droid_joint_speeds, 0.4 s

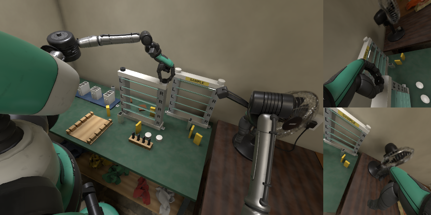R joints 75 31 -35 91 50 -97 18, 599 -174 361, 1 -2 -100, 96 27 1, 66, tips 15 6 125, 23 87 126, 6 87 126, -10 40 66, -21 39 60. L joints 123 55 -108 81 105 -59 -1, 615 280 344, 0 0 -100, -90 43 0, 20, tips 16 -29 124, 24 -63 125, 6 -65 125, -10 -41 58, -21 -40 53. Torso joints 254. Base. Camera 159 -281 721, 50 61 -62, 82 -57 10

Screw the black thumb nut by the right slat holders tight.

[0.00, 0.00, 0.00, 0.00, 0.00, 0.00, 0.00, 0.32, 0.000, 0.000, 0.000, 0.000, 0.000, 0.000, 0.000, 0.000, 0.000, 0.000, 0.000, 0.000, 0.000, 0.000, 0.000, -0.45, -0.49, 0.50, -1.18, 0.87, -0.95, -2.30, 0.94, -0.001, 0.000, 0.001, 0.000, -0.003, 0.001, 0.000, -0.003, 0.002, -0.002, -0.002, -0.002, -0.001, -0.003, -0.002, 0.000, 0.000, 0.000, 0.000]
